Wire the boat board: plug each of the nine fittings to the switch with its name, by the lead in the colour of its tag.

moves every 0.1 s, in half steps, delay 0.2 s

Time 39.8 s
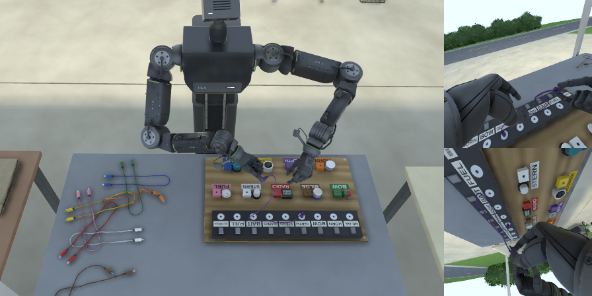C552 R539798444567502426541582539001t513531604i513552606m506537556r492535550l482534545e437799494 L564794444447584494500507600015t513480604i513441605m505464562r491466555l481466549e625752535

L464486517505460536500
L465490513503462535500
L465494511501466535500
L465498509501468533500
L468502506501474527500
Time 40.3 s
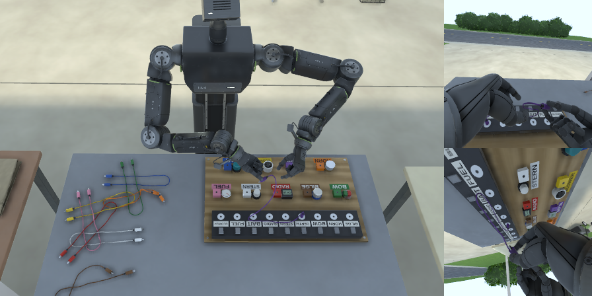C552 R539798444567502426541582539001t513531604i513552606m506537556r492535550l482534545e437799494 L557791447431569480471499596015t513480604i513441605m505464562r491466555l481466549e625751538

L473504502500480520500
L480506500499486514500
L484504501
L490502500
hold
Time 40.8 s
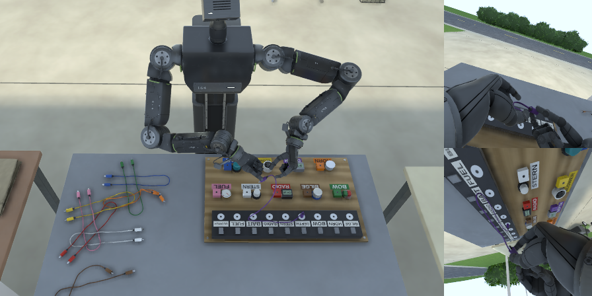C552 R539798444567502426541582539001t513531604i513552606m506537556r492535550l482534545e437799494 L551791447424557468457493590015t513480604i513441605m505464562r491466555l481466549e625755536

hold
hold
L494504499500502500500
L489508496502506500500
L481514492504506503500
L477516491504506503500
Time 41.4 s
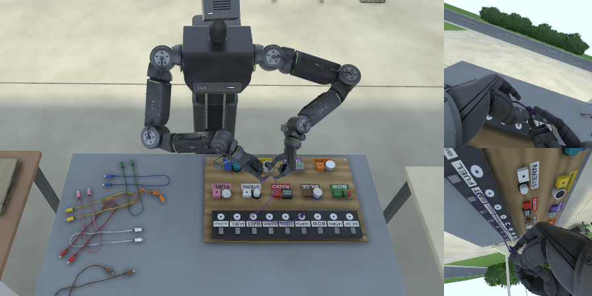C552 R539798444567502426541582539001t513531604i513552606m506537556r492535550l482534545e437799494 L550791446424555466455492589015t513480604i513441605m505464562r491466555l481466549e624756536

L475518491
L475518493502504500500
L477516495e490516478
L478514495e492512480
hold
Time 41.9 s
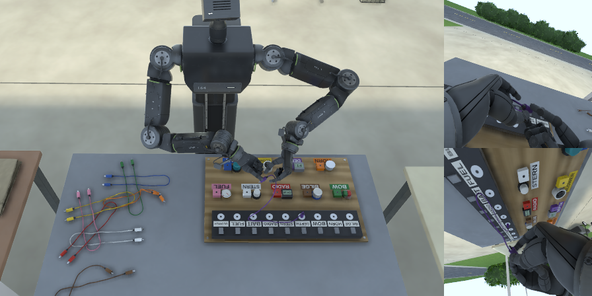C552 R539798444567502426541582539001t513531604i513552606m506537556r492535550l482534545e437799494 L546794444422555470458489590015t513480604i513441605m505464562r491466555l481466549e623760532

L488504499
L492502500
Lm500500501
hold
hold
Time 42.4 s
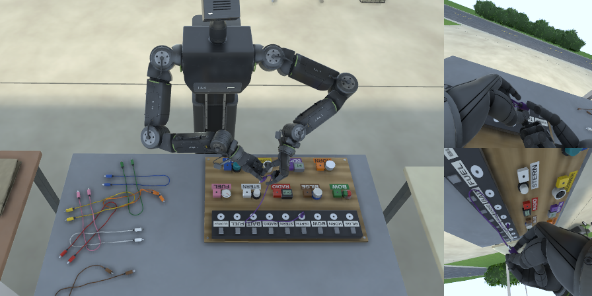C552 R539798444567502426541582539001t514531604i513552606m506537556r492535550l482534545e437799494 L544796443422555471459489590015t513480604i513441605m505464562r491466555l481466549e622761529

hold
hold
hold
hold
hold
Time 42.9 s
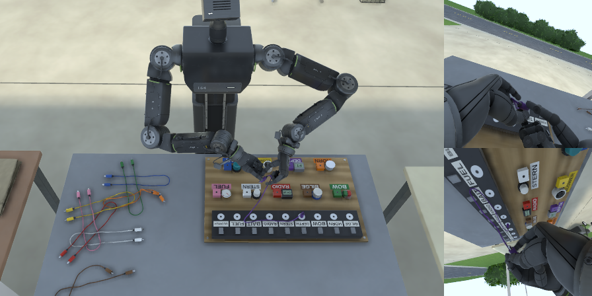C552 R539798444567502426541582539001t514531604i513552606m506537556r492535550l482534545e437799494 L543797443422555471459489590015t513480604i513441605m505464563r491466555l481466549e622762529

Lt499496500i500505500l501501501
hold
Li500505500
Lt500497500i500506500
Lt500497500
Li501506500
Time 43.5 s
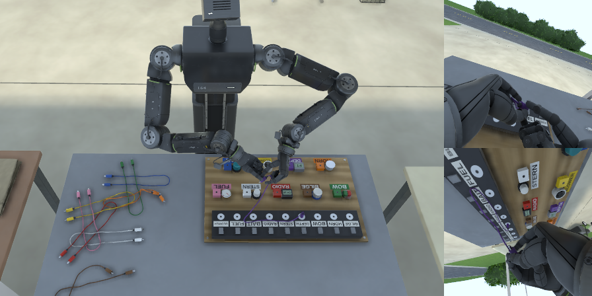C552 R539798444567502426541582539001t514531604i513552606m506537556r492535550l482534545e437799494 L543797443422555471459489590009t512476604i513446605m505464563r491467555l482467550e622762529

Rt500506498i501493498 Lt500497500i501506500
Lt500501500i501506500
Lt500498500i500504499m500500499
Lt501492498i502509496m500500498r500500499l500500499
Lt501487497i502513495m500500497r500500497l500500498
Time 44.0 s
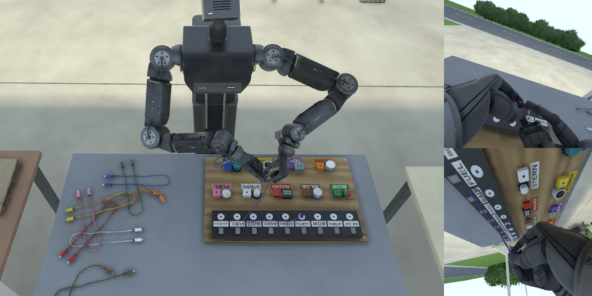C552 R539798444567502426541582539001t514531604i513551606m506537556r492535550l482534545e437799494 L543797443422555471459489590004t512474604i513452606m505464563r491467555l482467550e622762529

Ll501500498
Lm500500497l501500498
Lt501488496r500500498l501499498
Lt501487496i502513495m500500497r500500498
Lr500500498l500500498
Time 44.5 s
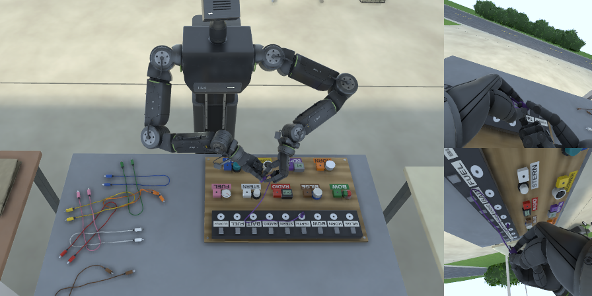C552 R539798444567502426541582539001t514530604i513551606m506537556r492535550l482534545e437799494 L543797443422555471459489590002t512473605i513453606m505463560r491467553l482467548e622762529

Li502514495m500500497r500500498l500500498
Lr500500498
Lm500500498r500499498l500500498
Rt500503499i500497499 Lm500500498r500499498l500499498
Rt500499500i500499500
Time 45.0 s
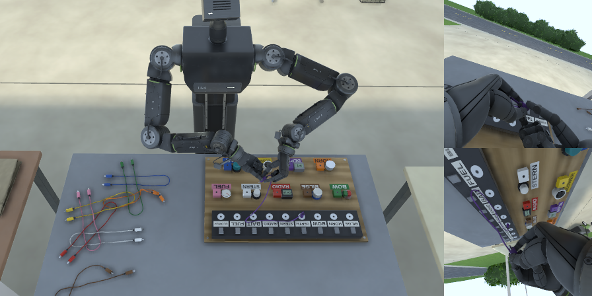C552 R539798444567502426541582539001t514530604i513551606m506537556r492535550l482534545e437799494 L543797443422555471459489590002t512473604i513453606m505463556r492467550l482466545e622762529

Ri500501500
Rt500498500i500502500 Lt502487496m500499498r500499499
Rt500498500i500502500
Rt500497500i500503500
Rt500494500i500505499m500500502r500500502l500500501
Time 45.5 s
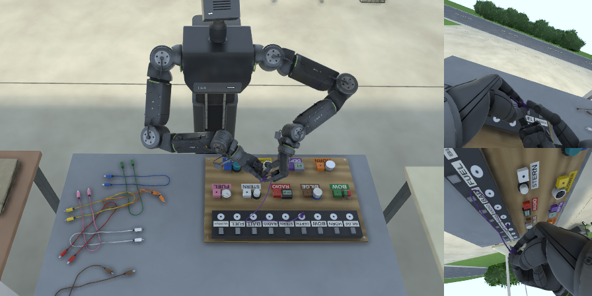C552 R539798444567502426541582539004t514528604i513553606m506537556r492535550l482534545e437799494 L543797443422555471459489590003t512473604i513453606m505463553r492465548l482465543e622762529

Rr500500503
Rt499496500i499502499
Rm499499504r499500503l500500501
R495498505m499499504l500500501 L501496504
R490498510m500500502r500500502l500500501 L505494505
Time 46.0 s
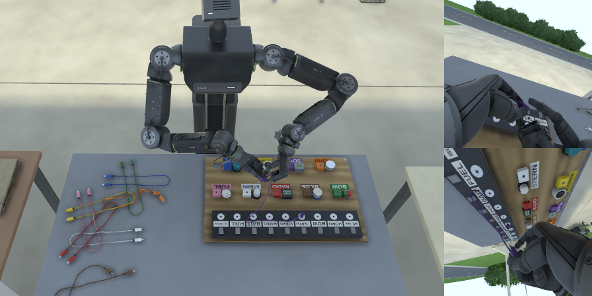C552 R539798444567502426541582539012t513522604i513558605m506537558r492534553l482534546e437799494 L543797443422555471459489590003t512473604i513453606m505462553r492465547l482465543e622762529

R480500518m500500502l500500501e487510514 L516486512
R468500526l500500501 L532478521
R453502531r500499501l500500501 L544474532500506492500
R438504532l500500501 L551476541500518480500
R427506528l501499502 L549482549499528467500
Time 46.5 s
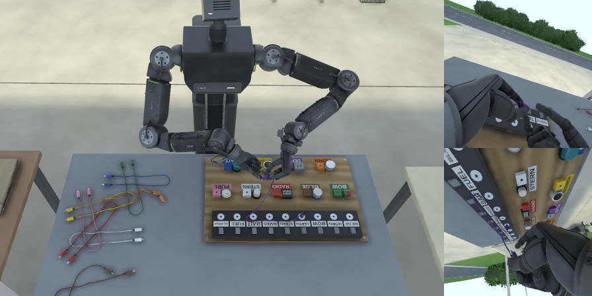C552 R536798446567502426541582539012t513522604i512558605m505536562r492534555l482534548e435800495 L547795445422555471459489591003t512473604i513453606m505462553r492465547l482465543e623759531

R419508524 L546490553498536459500
R421508518 L543496556497540454500
R425508515 L543504560498542453500
R439506510e443494527 L543510568494546450500
R454504507 L544516575493550445500
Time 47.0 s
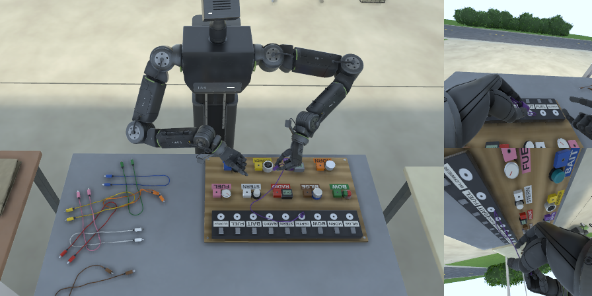C552 R522799451567502426542582539012t513522604i512558605m505536562r492533556l483533550e421800500 L557793455433572485476497597003t512473604i513453606m505462553r492465547l482465543e626749542

R469502502 L545524579489554445500
L546534583487558444500
R492500500 L545542585486560448500
L543550587486560452500
L540556584487560456500
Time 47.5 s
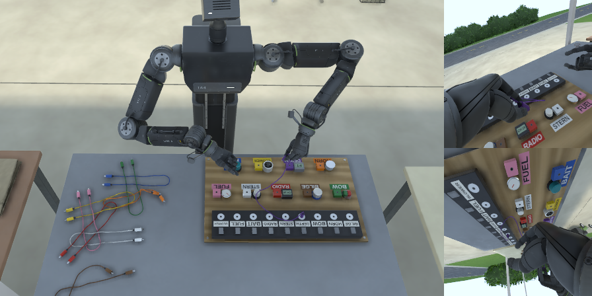C552 R515800451567502426541582539012t513522604i512558605m505536562r492533556l483533550e413799504 L567798470460592499511506599003t512473604i513453606m505462553r492465547l482465543e627740553

L538562580488558461500
L533570574491556467500
L531578568494554472500
L526590561497552477500
L524604552498550479500
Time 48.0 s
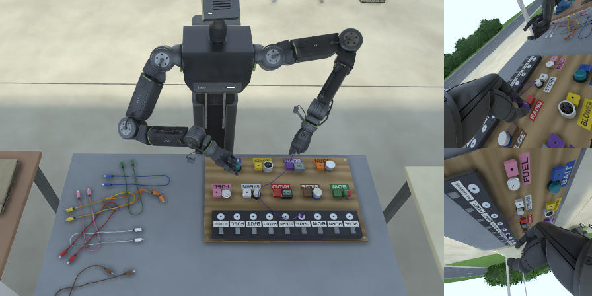C552 R515800451567502426541582539012t513522604i512558605m505536562r492533556l483533550e413799504 L575811486486599501550506587003t512473604i513453606m505462553r492465547l482465543e625733561

L516602540499542484500
L509590526501530488500
L503568515
L500544508501508496500
L499524504
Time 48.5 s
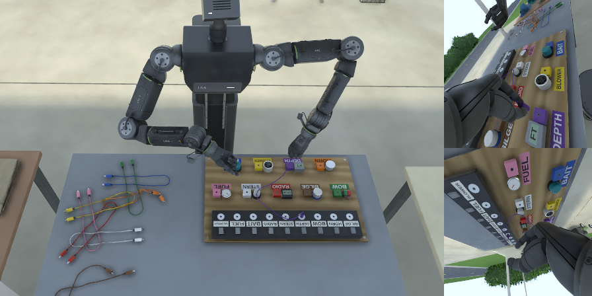C552 R515800451567502426541582539012t513522604i512558605m505536562r492533556l483533550e413799504 L579830494498600503572499569003t512473604i513453606m505462553r492465547l482465543e626737557

hold
hold
hold
hold
hold
Rt500496501i500504501
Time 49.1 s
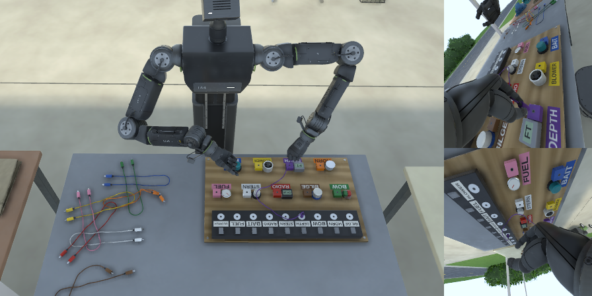C552 R515800451567502426541582539012t513522604i512558605m505536562r492533556l483533550e413799504 L580834495500600503574498568003t512473604i513453606m505462553r492465547l482465543e627740554

Rt500487502i500515502
Rt500476501i500523501
Rt500472498i500526498 L498498502
Rt500479497
Rt500488497i501509497
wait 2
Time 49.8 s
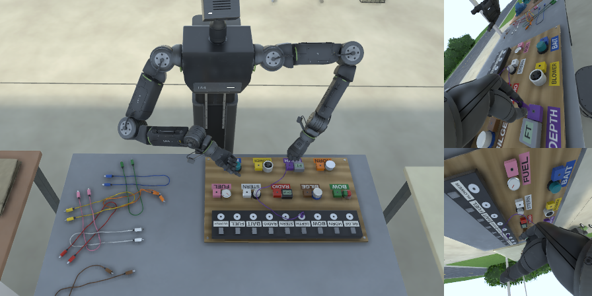C552 R515800451567502426541582539054t512494605i512585605m505536562r492533556l483533550e413799504 L580834495500600503574498568003t512473604i513453606m505462553r492465547l482465543e627740554

Ri500503499
hold
hold
hold
R495500503500502498500t500502501i500499500 L498500502
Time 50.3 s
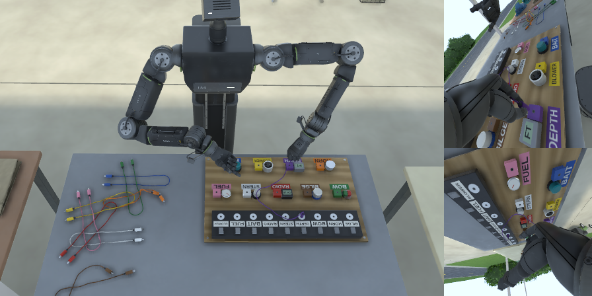C552 R515800451567502426541582539060t512489603i513588604m505536562r492533556l483533550e413799504 L580834495500600503574498568003t512473604i513453606m505462553r492465547l482465543e627740554

R483500505503504496500t500509500i499494501 L498506502499502504500
R466504507508510493500t500513496i499489494 L500516500498500508500
R438510512520522484500t501512494i500490491 L500524500496500509500
R414516519534538472500t501508494i501492488 L500528498496500507500
R395522525544550464500i501492489 L500526500497500505500
R382528528549556459500i501490494e438512618 L500524502
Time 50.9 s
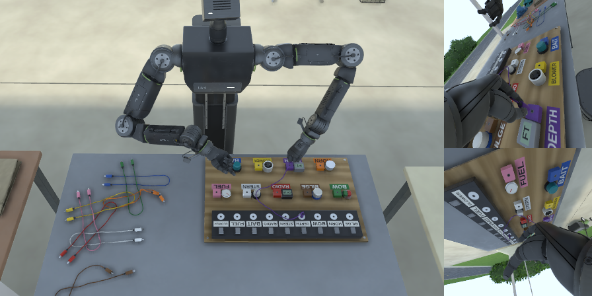C552 R509801452561503421548577541036t515507603i512574600m505536562r492533556l483533550e409799507 L580837494496600502574502567003t512473604i513453606m505462553r492465547l482465543e627742553

R373530529552558456500t498495491i501489497e437504626 L500520502
R369532530553558454500t499499487i501494499e438492628 L500518502
R367534529553558454500t500507491i501495500 L500516502
R366536527553560452500t500511494i500496500 L500514502
R366536527553560452500t501511497
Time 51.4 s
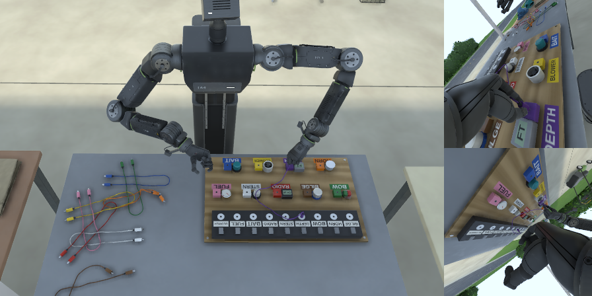C552 R484808456532521408581544538030t513507595i514561591m505536562r492533556l483533550e397801529 L580841494494600501574504567003t512473604i513453606m505462553r492465547l482465543e627745552

R364536525551560451500t500506499e456454611
R364536525551560451500i500499500e463450607
R364538525551560451500e471450598
R364538525551560451500t500502500e475448589
R362540522549562451500t500500499i500499500e481450580
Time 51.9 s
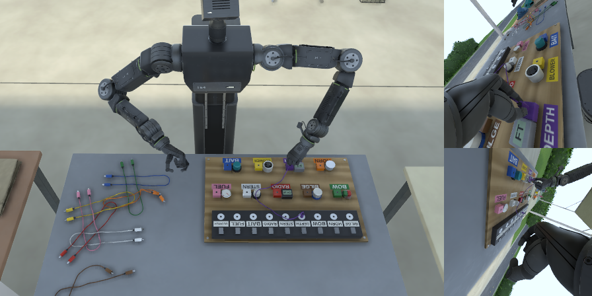C552 R457816461507549413599504511016t513518591i514558592m505536562r492533556l483533550e386793551 L580842494494600501574504567003t512473604i513453606m505462552r492465547l482465543e627746551

R363540520549562451500t501503499i501496499m500500499r500500499e487454571
R363540520549562451500t500501500i500499500m500500501r500501500e493462562
R363542520549564451500t500503500i500498499m500500499r500500499
R365542521549564451500t500502501i499502501m500500501r500501500
R365544519549564453500i500502500
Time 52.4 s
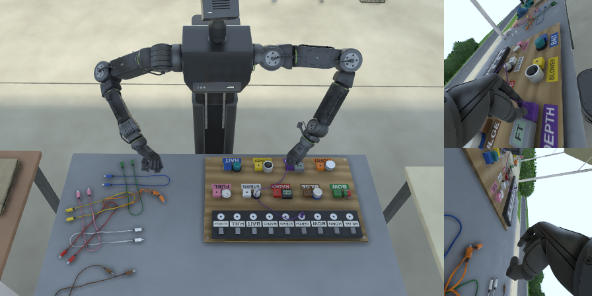C552 R431824466497575434591476467013t514520590i515555591m505536562r492534555l483533550e381782566 L580842494494600501574504567003t512473604i513453606m505462552r492465547l482465543e627746551

R367544519549564453500
R369548520551566453500
R372548518551566453500
R375550519550566455500r500499500
R382550516550564455500
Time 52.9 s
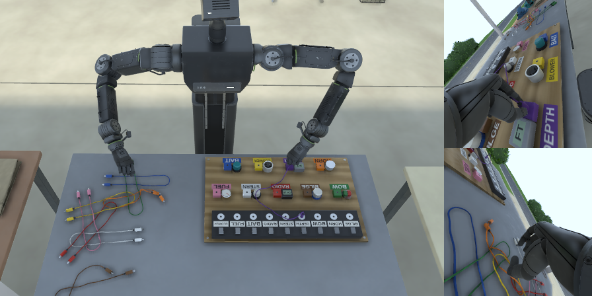C552 R405834470503593464558470425012t514522591i514557591m505536563r492534555l483533550e381779572 L580842494494600501574504567003t512473604i513453606m505462552r492465547l482465543e627746551

R395550515549562459500e480484467
R409548514547556463500e478482461
R430544512541548470500
R449538508532536476500
R471528504519524486500
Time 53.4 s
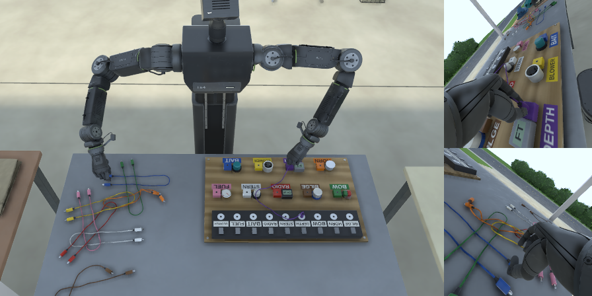C552 R385844474522597493516489402012t514522591i514557591m505536563r492533555l483533550e379778568 L580842494494600501574504567003t512473604i513453606m505462552r492465547l482465543e627746551

R485518503
hold
R498504502
hold
hold
